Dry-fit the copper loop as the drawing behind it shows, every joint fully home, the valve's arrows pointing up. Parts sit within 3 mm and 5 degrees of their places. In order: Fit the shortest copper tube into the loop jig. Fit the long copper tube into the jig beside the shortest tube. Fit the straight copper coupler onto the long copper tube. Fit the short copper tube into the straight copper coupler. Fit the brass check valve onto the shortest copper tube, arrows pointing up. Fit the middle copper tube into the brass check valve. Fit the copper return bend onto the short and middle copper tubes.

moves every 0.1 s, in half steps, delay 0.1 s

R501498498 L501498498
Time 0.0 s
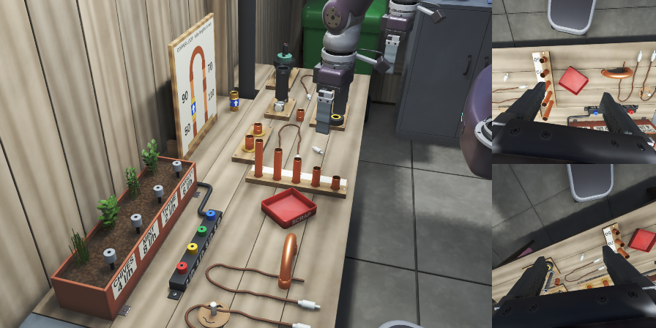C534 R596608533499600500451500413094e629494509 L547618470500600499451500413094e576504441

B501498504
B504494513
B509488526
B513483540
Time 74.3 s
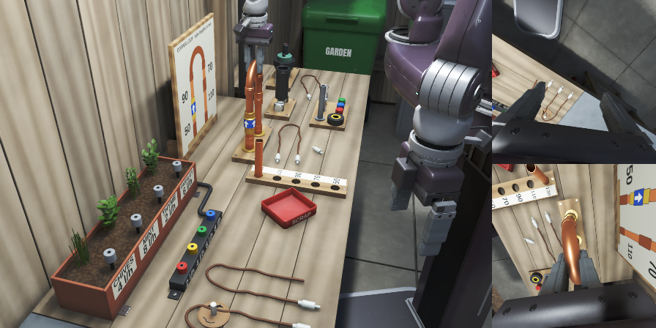C534 R506623561500600501404500529027e548511548 L564618382500600500513500401094e589500408

hold
hold
hold
hold
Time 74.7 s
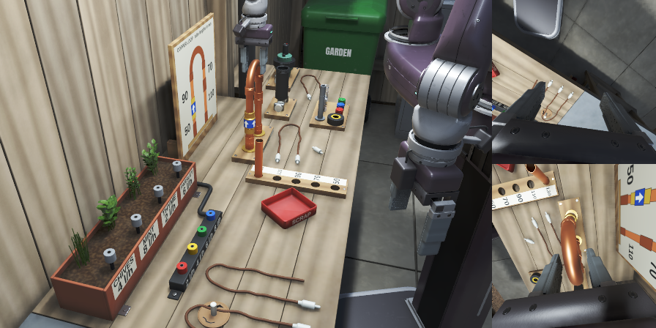C534 R506624561500600500404500529043e548512548 L564617383500600500513500401094e589500408

hold
R502488501
R502476501
R502458501
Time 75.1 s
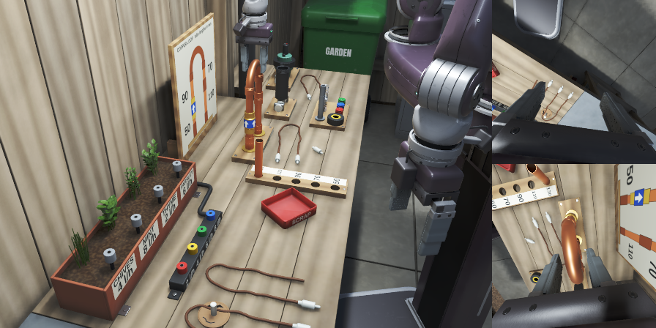C534 R506621561500600500404500529043e549510548 L564618383500600500513500401094e589500408

R505446498500500500503
R518450494
R535464489500500500507
R559478484
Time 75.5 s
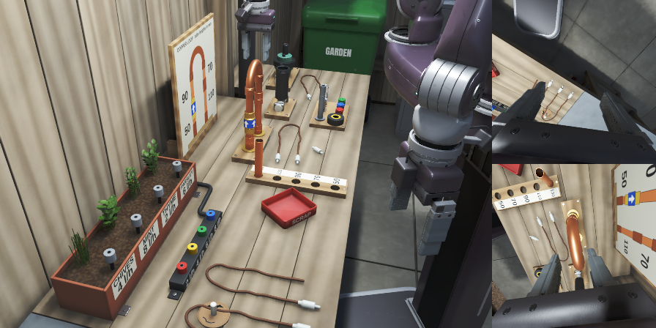C534 R509612560500600500404500529053e555504546 L564618382500600500513500401094e589500408

R579486477500500500509
R594490473
R599492470500500500506
R592494474
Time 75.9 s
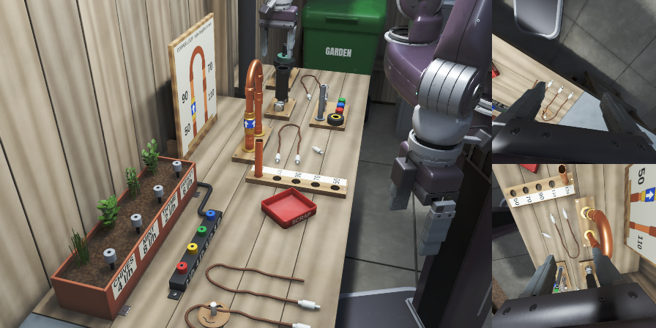C534 R527610555499600501404499529068e566496543 L564618382500600500513500401094e589500408

R579494477499500497500
R556496485
R537498490
R517498496
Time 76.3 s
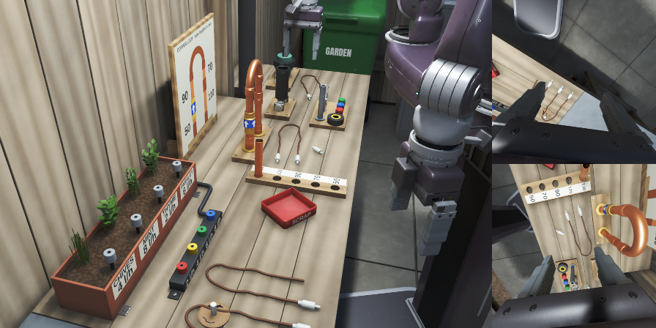C534 R539609551499600500404499529068e574492541 L564618382500600500513500401094e589500408

R507498499500500500503
R502500501500500500503
R502500501
hold
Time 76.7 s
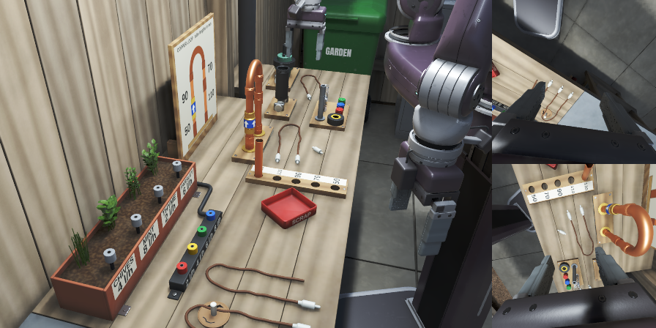C534 R539609551499600501404499529071e574492540 L564618382500600500513500401094e589500408

hold
hold
hold
hold
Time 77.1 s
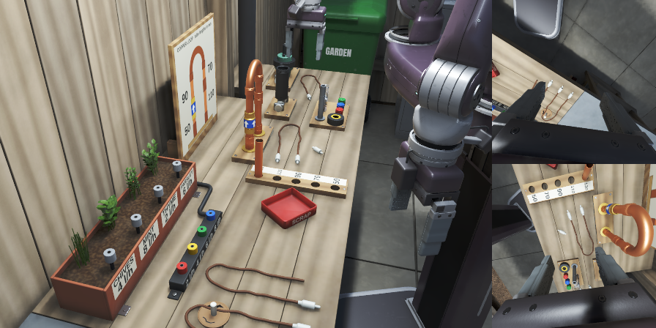C534 R539609551500600501404499529071e574492540 L564618382500600500513500401094e589500408

hold
hold
hold
hold
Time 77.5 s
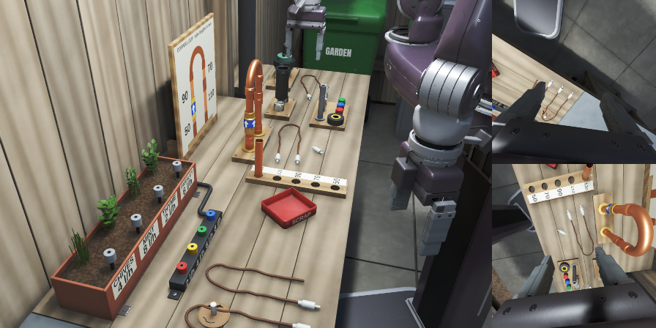C534 R539609551500600500404499529071e574492540 L564618382500600500513500401094e589500408

done
